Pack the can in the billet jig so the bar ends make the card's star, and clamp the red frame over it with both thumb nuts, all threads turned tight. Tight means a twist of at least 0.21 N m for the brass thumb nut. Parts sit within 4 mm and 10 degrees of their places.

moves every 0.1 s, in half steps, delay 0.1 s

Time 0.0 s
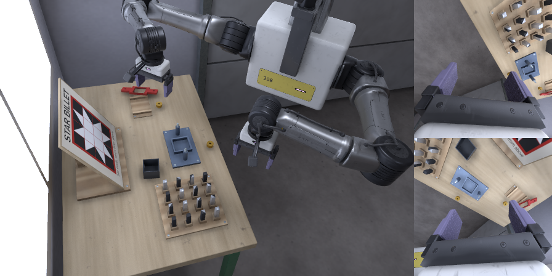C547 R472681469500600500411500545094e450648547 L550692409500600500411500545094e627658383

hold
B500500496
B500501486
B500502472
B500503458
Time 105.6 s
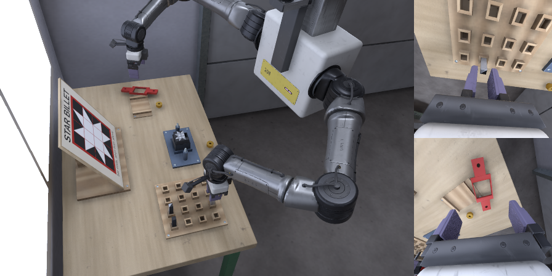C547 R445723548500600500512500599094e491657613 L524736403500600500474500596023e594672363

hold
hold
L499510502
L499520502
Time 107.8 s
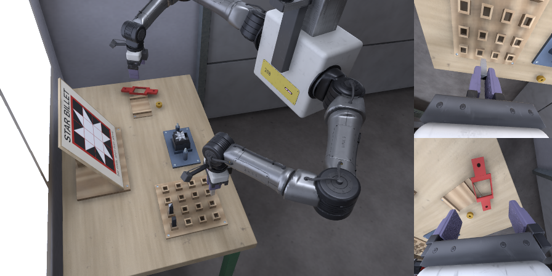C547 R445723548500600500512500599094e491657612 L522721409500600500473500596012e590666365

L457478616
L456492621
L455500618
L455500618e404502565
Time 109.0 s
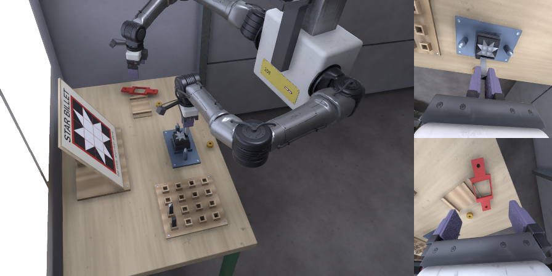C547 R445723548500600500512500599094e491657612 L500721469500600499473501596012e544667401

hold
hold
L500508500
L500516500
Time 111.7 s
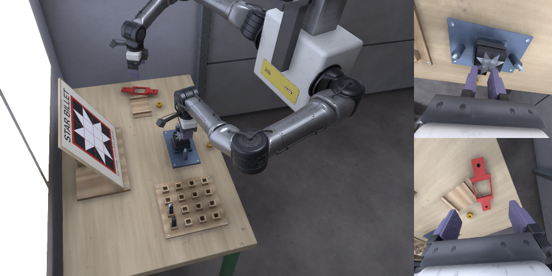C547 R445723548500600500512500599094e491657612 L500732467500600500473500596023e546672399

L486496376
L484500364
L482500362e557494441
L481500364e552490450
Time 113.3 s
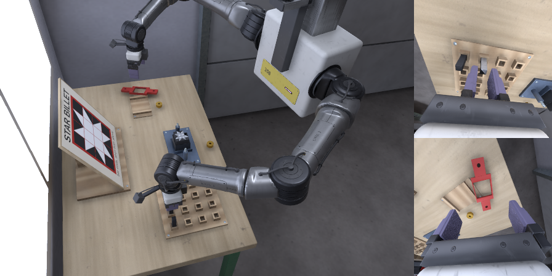C547 R445723548500600500512500599094e491657612 L490736393500600500473500596023e568674377

L500522503
L499514502500500500486
L500508500
hold
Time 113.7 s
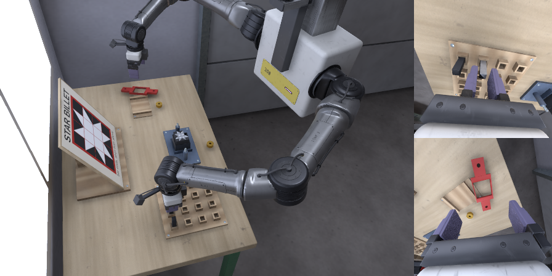C547 R445723548500600500512500599094e491657612 L490740394500600500473500596023e568676377

hold
hold
hold
L501494498
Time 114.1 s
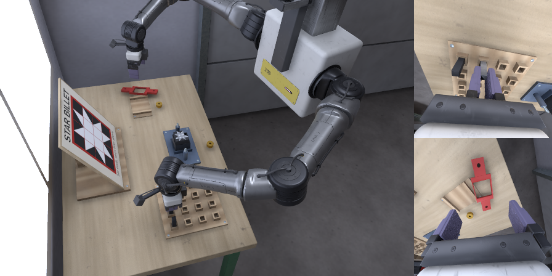C547 R445723548500600500512500599094e491657612 L490740394500600500473500596012e568676377

L501472498
L499446502
L500414518
L503398542e500446497
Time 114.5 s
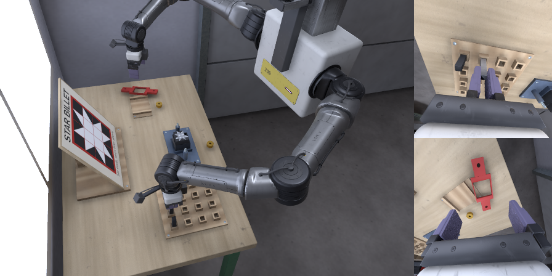C547 R445723548500600500512500599094e491657612 L490733394500600500473500596012e569671376

L510420580e492456503
L512458614e483474514
L516488636e469492523
L516496639e458496533
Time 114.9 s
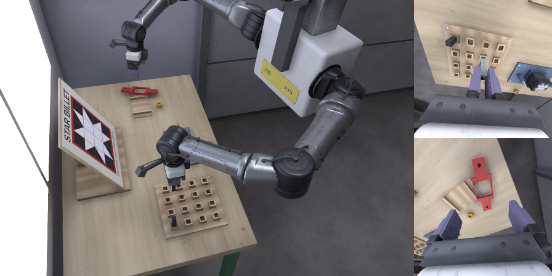C547 R445723548500600500512500599094e491657612 L492719412500600500473500596012e565665379

L515500638e453498539
L515502638e449498546
L515500638e445500553
L516500636e443502559
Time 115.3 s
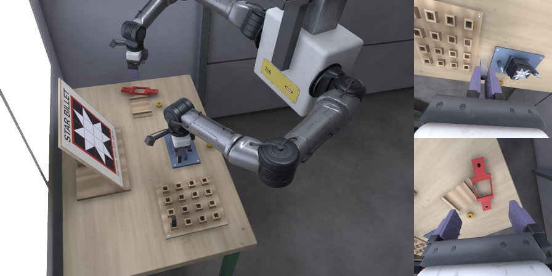C547 R445723548500600500512500599094e491656612 L495719437500600500473500596012e558664385

Re502502501 L516498634e442498566
L514500627
L512514596
L508516560
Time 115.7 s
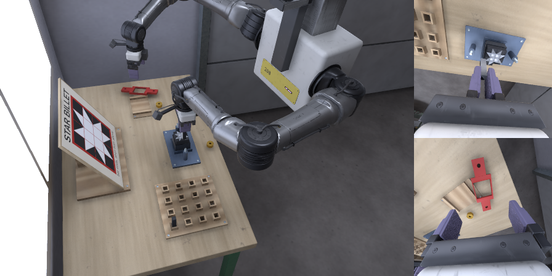C547 R445723548500600500512500599094e491657612 L499719467500600500473500596012e544665401

L505516525
hold
L500500500
hold
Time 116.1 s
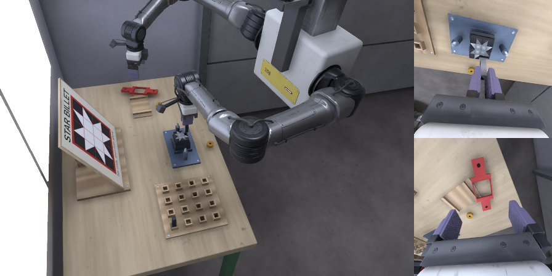C547 R445723548500600500512500599094e491657612 L500721472500600500473500596012e543666404

hold
L500508500502502501500
L500518500503502500500
L498526499503500500500
L496528499
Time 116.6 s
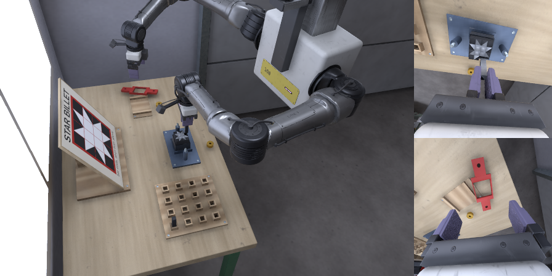C547 R445723548500600500512500599094e491657612 L500724473500600501474499596012e543668403

L497530497
L498532499
L498534499
L500536500
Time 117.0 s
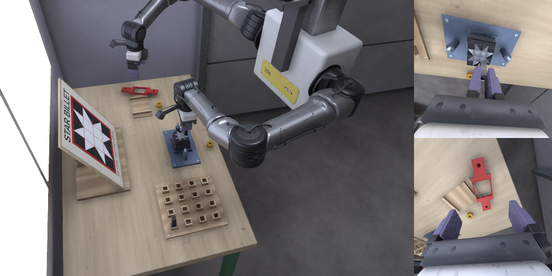C547 R445723548500600500512500599094e491657612 L499730472500600502473498596012e543673404

L501530498
L502522494
hold
hold
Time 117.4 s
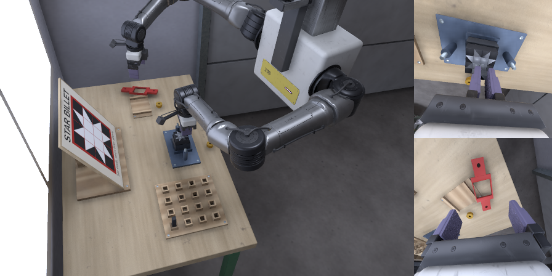C547 R445723548500600500512500599094e491657612 L499736472500600502473498596012e543676403

hold
L500500500500500500511
hold
hold
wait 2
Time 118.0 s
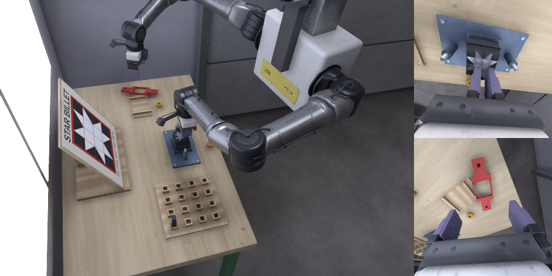C547 R445723548500600500512500599094e491657612 L499736472500600502473498596020e544676403

hold
L498496499e499492502
L499478492e501482496
L497462476e510470479
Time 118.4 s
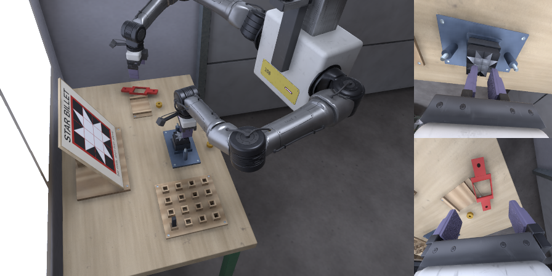C547 R445723548500600500512500599094e491656612 L499736471500600502473498596023e543675403

L495470432
L493488390
L492498366
L491502362
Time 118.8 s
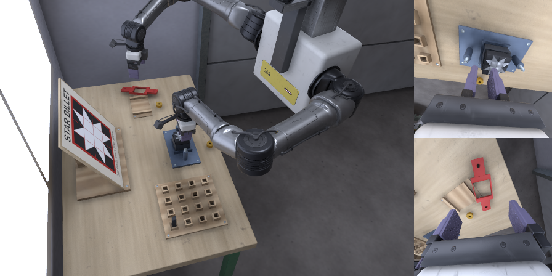C547 R445723548500600500512500599094e491657613 L498730455500600502473498596023e552671391

L492500363497500500500e561492439
L492500363e556488448
L491500362e554488454
L491504362
